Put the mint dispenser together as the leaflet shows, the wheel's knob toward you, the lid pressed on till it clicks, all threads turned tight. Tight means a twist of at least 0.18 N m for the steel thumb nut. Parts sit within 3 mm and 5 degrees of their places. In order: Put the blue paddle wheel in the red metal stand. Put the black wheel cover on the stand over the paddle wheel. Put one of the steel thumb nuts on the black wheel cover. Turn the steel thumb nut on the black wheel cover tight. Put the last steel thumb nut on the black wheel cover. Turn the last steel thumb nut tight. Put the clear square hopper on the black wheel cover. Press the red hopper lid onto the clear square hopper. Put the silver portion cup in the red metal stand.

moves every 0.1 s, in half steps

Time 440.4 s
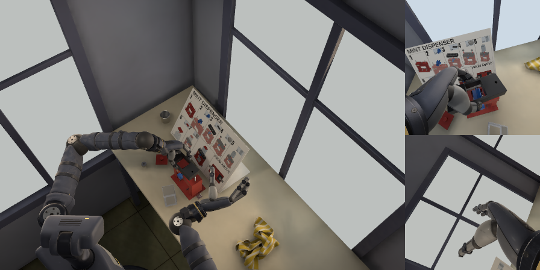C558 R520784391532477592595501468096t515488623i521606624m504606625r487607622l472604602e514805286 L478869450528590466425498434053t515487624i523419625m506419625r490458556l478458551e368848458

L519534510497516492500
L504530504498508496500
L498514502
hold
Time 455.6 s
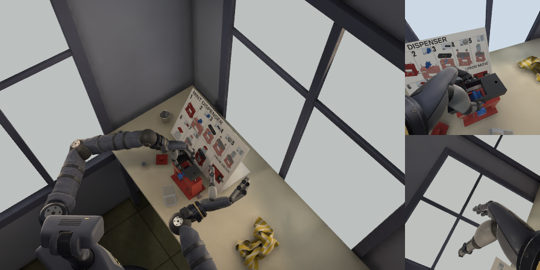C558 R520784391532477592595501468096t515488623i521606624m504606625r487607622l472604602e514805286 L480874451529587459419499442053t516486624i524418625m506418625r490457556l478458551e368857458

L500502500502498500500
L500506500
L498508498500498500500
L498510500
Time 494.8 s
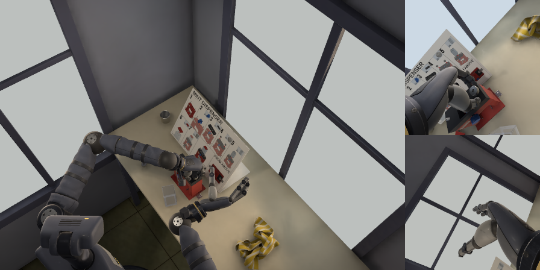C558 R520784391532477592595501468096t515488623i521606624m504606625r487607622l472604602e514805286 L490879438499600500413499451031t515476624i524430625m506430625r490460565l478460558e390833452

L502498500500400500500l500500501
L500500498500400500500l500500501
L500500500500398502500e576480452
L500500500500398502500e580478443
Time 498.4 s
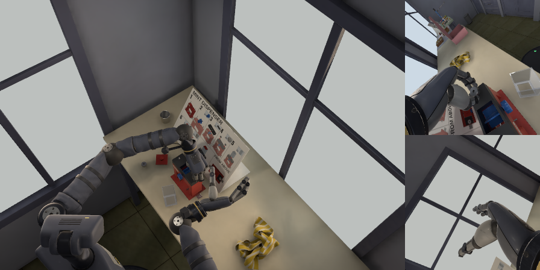C558 R521785391532477592595501468096t515488623i521606624m504606625r487607622l472604602e514805286 L490880438500600499456501590018t515470624i524437625m506438625r490458556l478459551e405845446

L496498494500540502500t500498500i500501500m500501500
L496498496500492502500t500501500i500498500m500498500
L496500500502442502500t500501499i500496500m500496500e441502541
L496500500502410502500t501501499i500495500m500495500
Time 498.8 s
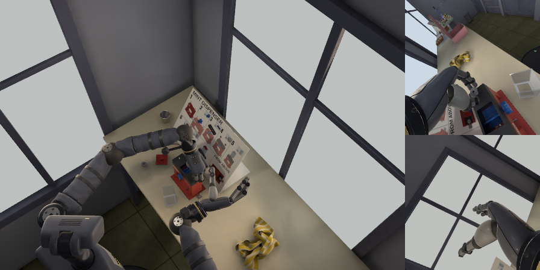C558 R520785391532477592595501468096t515488623i521606624m504606625r487607622l472604602e514805286 L490880438499600501441499580024t514473624i523435625m506435625r490458556l478459551e405845446

L496500500500400500500t501503500i500494500m500495500r500501501l500501501
L500500500500402498500i500496500m500496500r500503503l501502503e426474532
Re502502502 L500500498500406498500r500502506l500502505
L500498498500410500500e467456509
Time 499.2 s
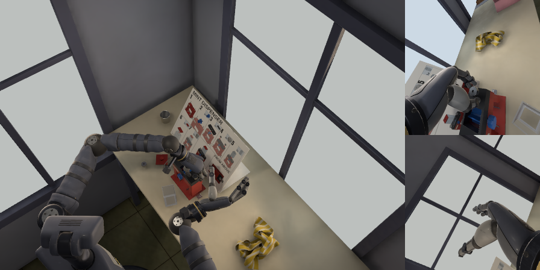C558 R520784391532477592595501468096t515488623i521606624m504606625r487607622l472604602e514806286 L490880438499600500404499529031t514476624i523430625m506430625r490460559l479461554e389839453

L500498498500414500500r500500503l500500502
L498504498500414500500r500500502l501500502e504478496
L500498500500408498500r500500502e521484490
L502500500500404500500t501500500m501500500r500500502
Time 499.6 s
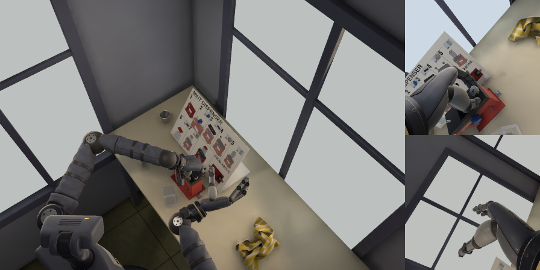C558 R520784391532477592595501468096t515488623i521606624m504606625r487607622l472604602e514805286 L490880438500600500410500456032t514476624i523430625m506430625r490460563l479461557e389833453

L502500500500400500500r500500502l500500502
L502498500502400500500r500500502
L500500500502400502500l500500502e576480454
L500500498500398502500e580474443
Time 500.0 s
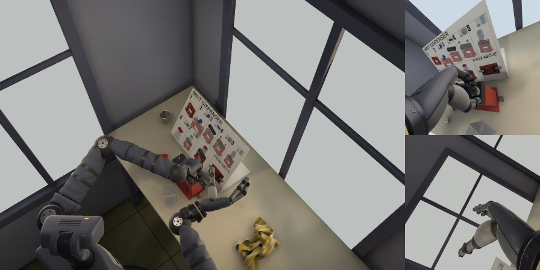C558 R520784391532477592595501468096t515488623i521606624m504606625r487607622l472604602e514805286 L490879438500600500455500411032t515476624i523430625m507430625r490460565l479461559e403829445

L500500498500398502500
L500500498500400502500
L498502498500400502500
L498502498498400502500t500499500i500502500m500501500e571518432
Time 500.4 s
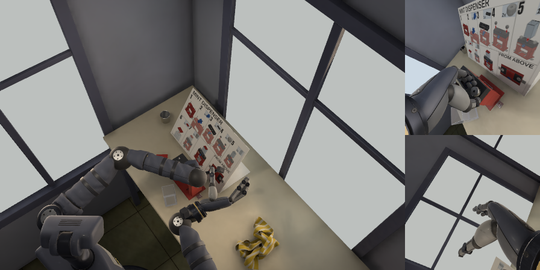C558 R520784391532477592595501468096t515488623i521606624m504606625r487607622l472604602e514805286 L490879438500600500538500408032t515476624i523430625m507430625r490460566l479461560e419830433

L498502498498422502500t500490500i500510500m500509500e553500439
L500500498500452502500t500488500i500512500m500511500e532486453
L500498500502476500500t500491500i500508500m500508500
L498498500t501496498i499502498m499499499l500500499
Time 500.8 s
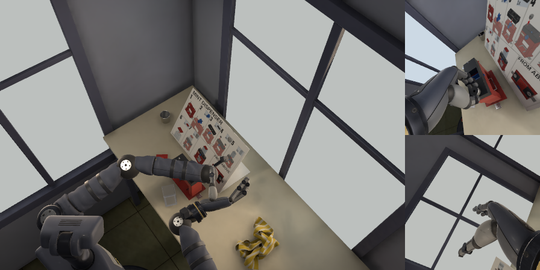C558 R520784391532477592595501468096t515488623i521606624m504606625r487607622l472604602e514805286 L490879438500600501566500425020t514471625i524436627m507437626r490460566l479461560e427829423

Lt502491496i499504497m499501497r500500497l500500497
Lm499500498l501500497
Lt502488497i499507498m500504499r500500497
L498498500500514500500i499507499r500500497l501499498
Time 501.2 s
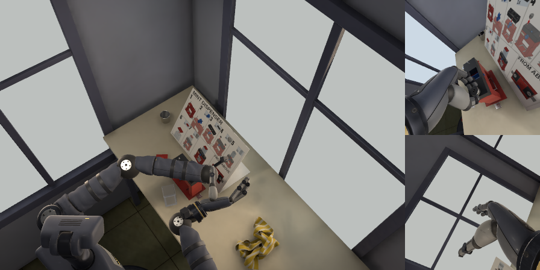C558 R521784391532477592595501468096t515488623i521606624m504606625r487607622l472604602e514805286 L490880438500600500565500424019t515470624i524436625m506437624r490460562l479461557e427829423

L498498500500534500500l501500498
L498498502498560500500t501490498r500500497l500500498
L500500502498582500500r500500497l500500498
L500500500500594500500
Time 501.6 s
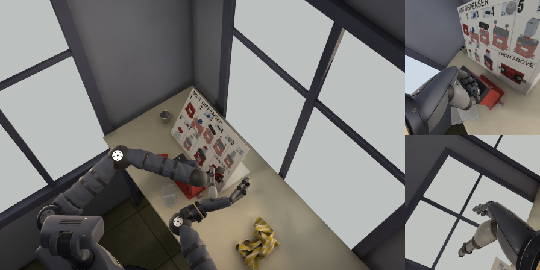C558 R520784391532477592595501468096t515488623i521606624m504606625r487607622l472604602e514805286 L490880438499600500520500402019t515471624i524436626m506438624r491460559l479460554e419826431

L500500500500598500500r500499498l500499498
L500500498498598500500
L500500498498598500500
L502500498498598500500i498508498r499499499l500499499
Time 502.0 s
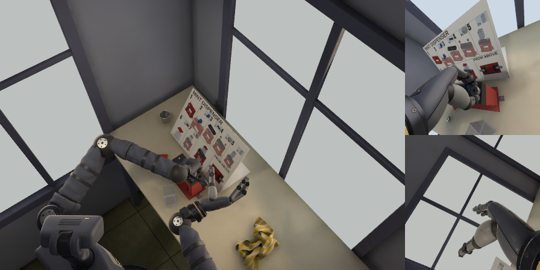C558 R520784391532477592595501468096t515488623i521606624m504606625r487607622l472604602e514805286 L490880438499600500457500410019t515470624i524436626m506438625r491459558l479460552e403825444

L502500498498600498500t502488497m500504499
L500500496498598498500l500499499e435526537
L500500496500596500500t502490498r500499499
L500500496500592500500t502490497i499509497
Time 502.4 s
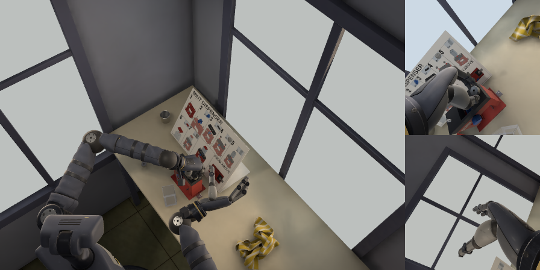C558 R520784391532477592595501468096t515488623i521606624m504606625r487607622l472604602e514805286 L490880438499600501404499471019t515470625i523435626m506437625r490458556l478458551e390831452

L500500496498588500500t502488497i499510497m500505498r500498499
L500500496498586500500t502486496i499510497m500506498
L500500494498586500500
L500500494498588500500e537554491
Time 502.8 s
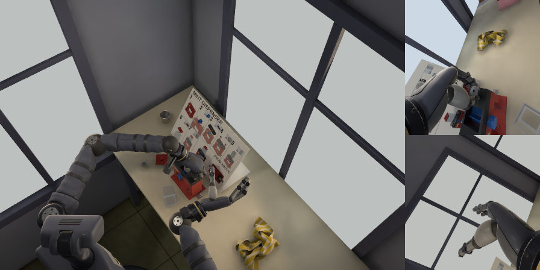C558 R520784391532477592595501468096t515488623i521606624m504606625r487607622l472604602e514805286 L490880439500600501404500526018t515470624i524436626m506437625r490457556l478458551e389840454

Re500500500 L498500494498592502500
L498500494498596502500
Re498506502 L498500494498600502500e588498453
L498500494498594502500t502490497i499507498m500505498
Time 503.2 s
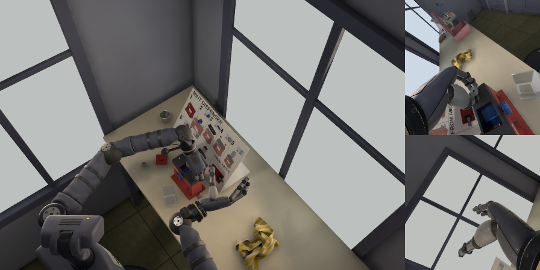C558 R521784391532477592595501467096t515488623i521606624m504606625r487607622l472604602e514805286 L490880439501600500452500587018t514470624i524436626m506438625r490457556l478458551e404846447

L496498494500554502500t501496499i500502499m500501499
L496500494500506502500t500501500i500499500m500499500
L496500496500456502500t500501500i500497501m500497501e450504532
L494500499500420502500t500501499i500495500m500496500
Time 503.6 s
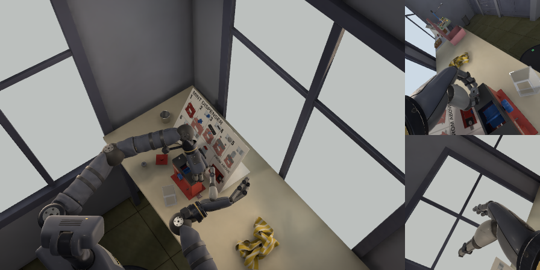C558 R521785391532477592595501468096t515488623i521606624m504606625r487607622l472604602e514806286 L491880438501600501452500588022t514473625i524435626m506437625r490457556l478458551e406845445

L494500499500402502500t501502500i500495500m500495500
L498500498498400502500t501504500i500495500m500494500r500502503l500502504e423478536
L500500498498404500500i500498500m500495500l500501503
L500500496500410498500m500498500r500502507l501502506
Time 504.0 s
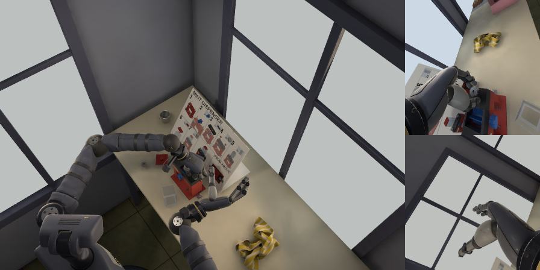C558 R520784391532477592595501468096t515488623i521606624m504606625r487607622l472604602e515804286 L490880438499600500403499526032t515476624i524430626m506429625r490459559l478460554e390841453

L500502498500412500500r500500504l501501504
L500498500500414500500r500500503l500500503
L500500498500412500500r500500502l500500502e519476488
L500500498500406500500r500500502
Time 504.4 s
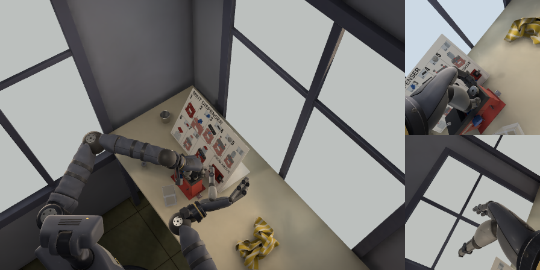C558 R520785391532477592595501468096t515488623i521606624m504606625r487607622l472604602e514805286 L490880438499600500408499461032t515477624i524430626m506430625r490459564l478461558e389834453

L502500500500400500500r500500502
L502498500500398500500r500500502l500500501
L500500500500398502500e577480456
L500500500500400502500r500501501e578474447
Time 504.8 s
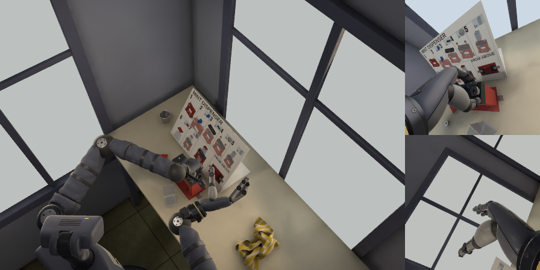C558 R520784391532477592595501468096t515488623i521606624m504606625r487607622l472604602e514805286 L490880438500600499459499409032t515477624i524430626m506430625r490459566l478461559e402830446

L500500500502400502500
L500500500502400502500l501500500
L500500498500400502500
L498502498498400502500
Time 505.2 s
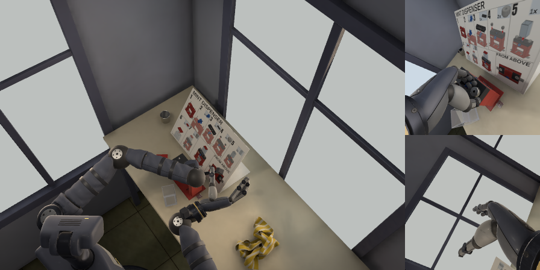C558 R520784391532477592595501468096t515488623i521606624m504606625r487607622l472604602e514805286 L490879438501600500533500405032t515477624i524430626m506430625r490460566l479461560e418830434

L498502496498414502500t500492500i500509500m500507500e559502435
L498502498500442502500t500488500i500513500m500511500e538482447
L498496500502468500500t500488500i500507500m500512500
Lt501498499i499502499m500499500
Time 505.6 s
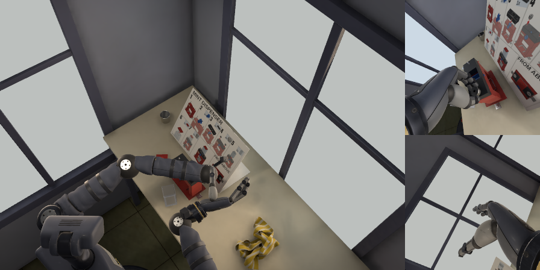C558 R520784391532477592595501468096t515488623i521606624m504606625r487607622l472604602e514805286 L490879438500600501566500425019t514471626i525436627m506438626r490460566l479461559e427829423

Lt502493497i498504497m500499498r500500498l500500498
L500500500t502490496i498506497m500500498r500500497
Lt501493498i499505499m500501499r500500497l501500497
L498498500500508500500t502489497i499508498m500504499r500500497
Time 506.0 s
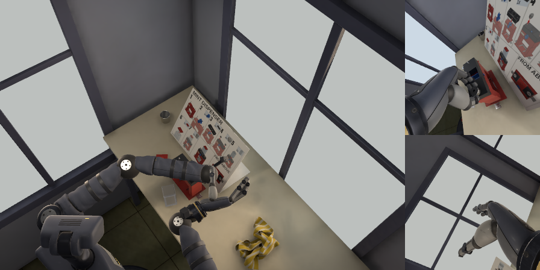C558 R520784391532477592595501468096t515488623i521606624m504606625r487607622l472604602e514805286 L490880438500600500565500424020t515470624i524436626m506437624r490460563l479461557e427829423

L498498500500526500500t502485496i499511497m500506498r500500497l501500498
L498500500498552500500t502482495i498512497m500507498r500500497l500500498
L500498500498578500500t502481494i498513496r500500497l500500498
L500498500500592500500t502481494r500500497l500500498
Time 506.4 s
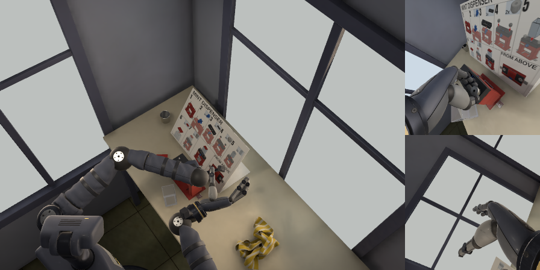C558 R520784391532477592595501468096t515488623i521606624m504606625r487607622l472604602e514805286 L490880438499600500525500403018t515470624i524436626m506438624r490460560l479461554e420826431

L500500500500598500500l500499498
L500500498498598500500t503480493m500507497r500499498l500499498
L500498498498598500500t503481494m500506497
L500498498498598498500l500499499
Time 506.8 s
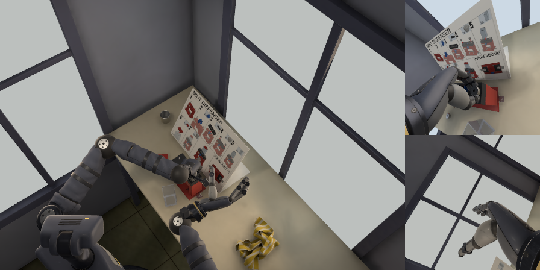C558 R520784391532477592595501468096t515488623i521606624m504606625r487607622l472604602e514805286 L490880438499600500453500412017t515469624i525436626m506438624r491459557l479460552e404825443

L500500496498598498500t503479493i497514496m500508497r499499499l500499499
L500500496500598500500t503477492i497516495e433520538
L500498496500596500500t503474490i497517494m500510495r499499499l500499499
L500500494498592500500r500498499
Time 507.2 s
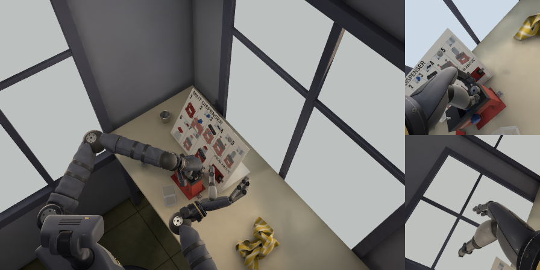C558 R520784391532477592595501468096t515488623i521606624m504606625r487607622l472604602e514805286 L490880439499600501406500465017t515468624i525436626m506438624r490458556l478458551e390830452

L500500494498590500500t503475491i497518494m500511495
L500498494498588500500
L500498494498586500500
L499498492498586500500t499476490e530552494
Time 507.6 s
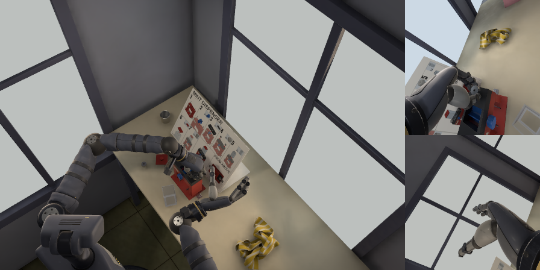C558 R521785391532477592595501468096t515488623i521606624m504606625r487607622l472604602e514805286 L490880439500600501404500529016t520468624i525435626m506439624r490457556l478458551e388839454

L499500490498592502500e553548482
L497500490498598502500t495476490m500509496
L495500488496602502500
Re500502500 L493500489498602504500t490476491i497519493m500507497e599486440
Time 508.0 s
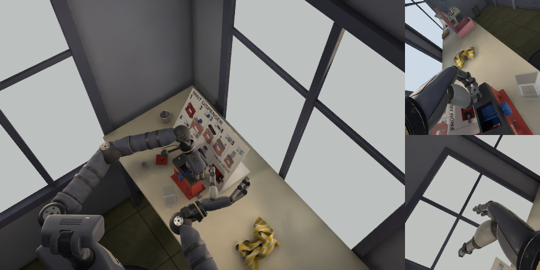C558 R521785391532477592595501467096t515488623i521606624m504606625r487607622l472604602e514805286 L491880439501600501446500584015t524468624i525435626m505442623r490457556l478458551e402846448

L493498489498574504500
Lt491476490m501503498
L487496489498510502500
Lt500476490i496519493m501499499
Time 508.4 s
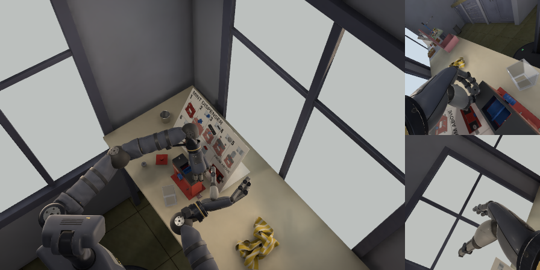C558 R521785391532477592595501468096t515488623i521606624m504606625r487607622l472604602e514805286 L492880439502600500467500594008t507463622i525436626m505446622r490457556l478458551e412844442

Lt509477491i496519494m500504498
L494496497500500500500
hold
hold
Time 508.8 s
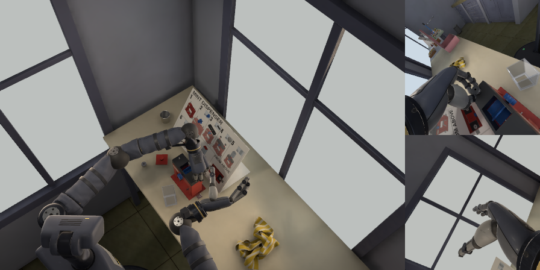C558 R521784391532477592595501468096t515488623i521606624m504606625r487607622l472604602e514805286 L492880439503600501467500594007t508463622i525436626m505447621r490457556l478458551e412844441

hold
Lm501502500
L498498498500500500500
hold
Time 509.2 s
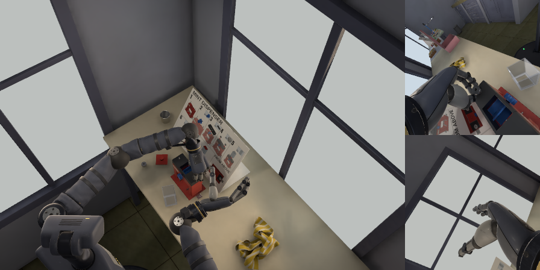C558 R521784391532477592595501468096t515488623i521606624m504606625r487607622l472604602e514805286 L492880439503600500467501594007t509463622i525436627m506447622r490457556l478458551e412844441

hold
Lt507478491
L498500500500500500500
hold
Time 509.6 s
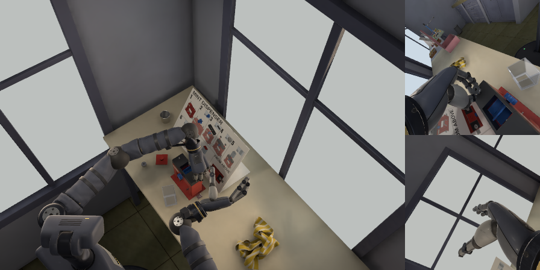C558 R520784391532477592595501468096t515488623i521606624m504606625r487607622l472604602e514805286 L492880439504600500466501594007t509463622i526435627m506447622r490457556l478458551e412844441

Lt506477491i496521493m499503498
hold
Lt504484495i496515496m500502499
Lt503498499i498504499m500500501
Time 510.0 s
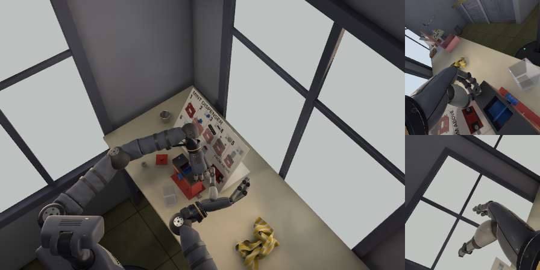C558 R521784391532477592595501468096t515488623i521606624m504606625r487607622l472604602e514805286 L493880439504600500467501594002t507459621i526437627m506447622r490457556l478458551e412844441

Lt502505501i499497500m501499501
L496500502t502506501i500496500m501497500
Lt502506501i500496500m501496500
L498500500t502506501i500496500m500494501
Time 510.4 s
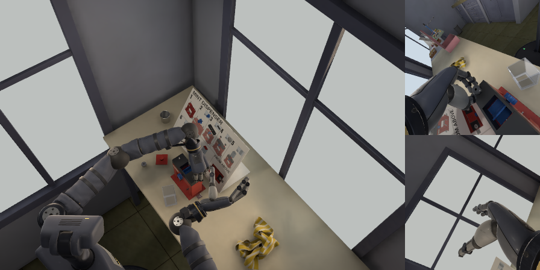C558 R520784391532477592595501468096t515488623i521606624m504606625r487607622l472604602e514805286 L492880439504600500467501594011t508465622i526432627m507445622r490457556l478458551e412844441

Lt504512501i499494499m500485502r500501502l500501501
Lt505510502i498497499m500483503r500502506l501502505
Lm500488502r500501505l500502504
Lt503503501i499501500m500497501r500503504l501502506
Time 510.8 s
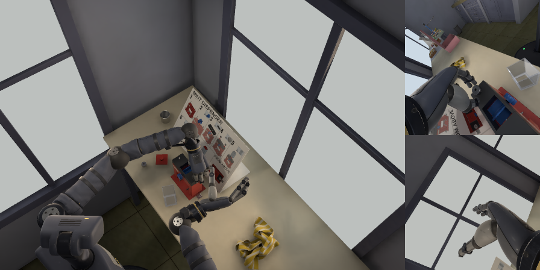C558 R520784391532477592595501468096t515488623i521606624m504606625r487607622l472604602e514805286 L492880439504600501467501594034t513476624i524428626m507428625r490459561l478460555e412844441

Lm500501500r500502503
Lm500502500r500501503l501500504
Lr500500502l500500502
Lr500500502
Lr500499502
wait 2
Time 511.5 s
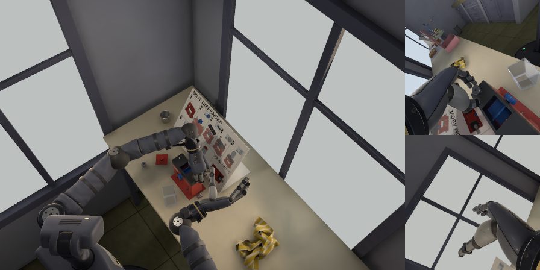C558 R520784391532477592595501468096t515488623i521606624m504606625r487607622l472604602e514805286 L492880439503600500467501594033t515477624i524429626m507430625r490460566l478461559e412844441

L496486496499502506500
L487464493499502508500m500499500
L476446498500496504500
L465440511500484502500
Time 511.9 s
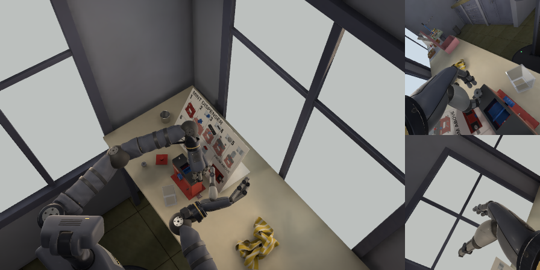C558 R521784391532477592595501468096t515488623i521606624m504606625r487607622l472604602e514805286 L490875438500600500467500594033t515477624i524429626m507429625r490460566l478461559e411841442

L452454524500474500500t500501500i500499499m500499500
L444480531500468500500i500500499m499500500e416498551
L441502533498464500500t500502500i500498500m500499500
L441510533498464500500i500499500
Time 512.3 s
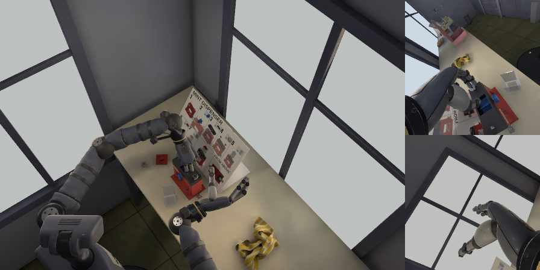C558 R520784391532477592595501468096t515488623i521606624m504606625r487607622l472604602e515805286 L478868444500600500445500584035t514478624i524429625m506428625r490460566l478461559e394840452

L441514533500464500500t501502500i500498500m500498500
L440516531500464500500t501501500i500499500m500499500
L440520531500466500500t500502500i500498500m500498500e411508519
L441522533500466500500t500501500i500499500m500499500
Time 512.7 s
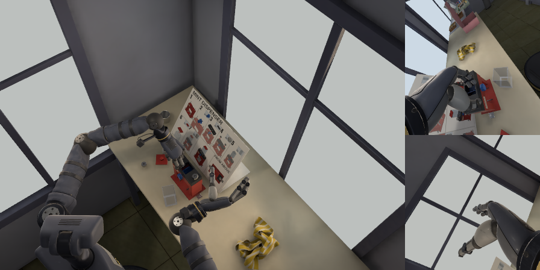C558 R520784391532477592595501468096t515488623i521606624m504606625r487607622l472604602e514805286 L465872451500600500425500566038t515480624i524427625m506427625r490460566l478461559e374843458

L441524533500464500500t500502500i500498500m500498500
L443524533500464500500t500501500i500499500m500499500
L443526533500464500500t500502500i500498500m500498500
L440528531500466500500t500501500i500499500m500499500
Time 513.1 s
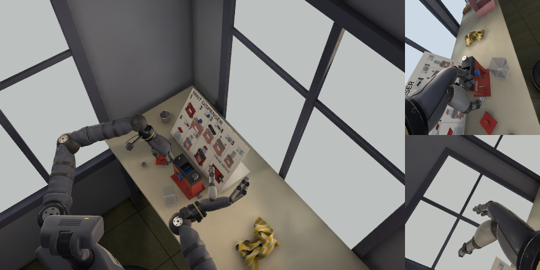C558 R520784391532477592595501468096t515488623i521606624m504606625r487607622l472604602e514805286 L452877459500600500410500543042t515481624i524425625m506425625r490460566l478461559e356846459

L442528531500466500500t500502500i500498500m500499500
L442530531498464500500t500501500i500499500
L444530531500464500500t500502500i500499500m500498500e431498486
L446532531500466500500t500501500m500499500
